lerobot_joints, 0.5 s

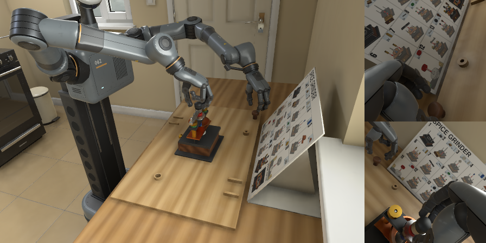R joints 129 65 -119 116 90 -41 57, 597 -81 191, 0 -1 -100, 94 34 -1, 30, tips 17 24 124, 26 70 125, 6 70 125, -13 40 66. L joints 83 63 -84 86 90 -43 14, 715 193 76, 0 0 -100, -87 49 0, 41, tips 16 -18 124, 26 -76 125, 6 -76 125, -13 -40 66. Torso joints 585. Base. Camera 1004 -778 610, -48 71 -52, 85 53 -7
{"right_j1.pos": 129.3, "right_j2.pos": 65.5, "right_j3.pos": -119.1, "right_j4.pos": 116.1, "right_j5.pos": 89.6, "right_j6.pos": -41.0, "right_j7.pos": 57.0, "right_grip.pos": 31, "right_thumb_x.pos": 16.8, "right_thumb_y.pos": 23.6, "right_thumb_z.pos": 123.8, "right_index_x.pos": 25.6, "right_index_y.pos": 70.3, "right_index_z.pos": 125.3, "right_middle_x.pos": 5.6, "right_middle_y.pos": 70.2, "right_middle_z.pos": 125.1, "right_ring_x.pos": -13.1, "right_ring_y.pos": 40.1, "right_ring_z.pos": 66.3, "left_j1.pos": 83.3, "left_j2.pos": 62.7, "left_j3.pos": -84.2, "left_j4.pos": 85.9, "left_j5.pos": 90.2, "left_j6.pos": -43.4, "left_j7.pos": 13.7, "left_grip.pos": 43, "left_thumb_x.pos": 16.3, "left_thumb_y.pos": -18.0, "left_thumb_z.pos": 123.6, "left_index_x.pos": 26.2, "left_index_y.pos": -75.6, "left_index_z.pos": 124.7, "left_middle_x.pos": 5.6, "left_middle_y.pos": -76.0, "left_middle_z.pos": 124.8, "left_ring_x.pos": -13.1, "left_ring_y.pos": -40.4, "left_ring_z.pos": 66.2, "t1.pos": 584.9, "forward.pos": 0.0, "left.pos": 0.0, "turn_left.pos": 0.0}

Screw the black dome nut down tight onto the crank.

{"right_j1.pos": 96.5, "right_j2.pos": 65.9, "right_j3.pos": -78.3, "right_j4.pos": 97.1, "right_j5.pos": 121.5, "right_j6.pos": -58.3, "right_j7.pos": -23.5, "right_grip.pos": 30, "right_thumb_x.pos": 16.9, "right_thumb_y.pos": 23.9, "right_thumb_z.pos": 123.8, "right_index_x.pos": 25.6, "right_index_y.pos": 69.2, "right_index_z.pos": 124.3, "right_middle_x.pos": 5.6, "right_middle_y.pos": 69.2, "right_middle_z.pos": 124.1, "right_ring_x.pos": -13.2, "right_ring_y.pos": 40.3, "right_ring_z.pos": 66.2, "left_j1.pos": 83.3, "left_j2.pos": 62.8, "left_j3.pos": -84.1, "left_j4.pos": 85.9, "left_j5.pos": 90.3, "left_j6.pos": -43.5, "left_j7.pos": 13.5, "left_grip.pos": 43, "left_thumb_x.pos": 16.5, "left_thumb_y.pos": -17.9, "left_thumb_z.pos": 123.6, "left_index_x.pos": 25.8, "left_index_y.pos": -75.7, "left_index_z.pos": 124.7, "left_middle_x.pos": 5.6, "left_middle_y.pos": -76.0, "left_middle_z.pos": 124.8, "left_ring_x.pos": -13.2, "left_ring_y.pos": -40.4, "left_ring_z.pos": 66.3, "t1.pos": 584.0, "forward.pos": 0.0, "left.pos": 0.1, "turn_left.pos": 0.0}
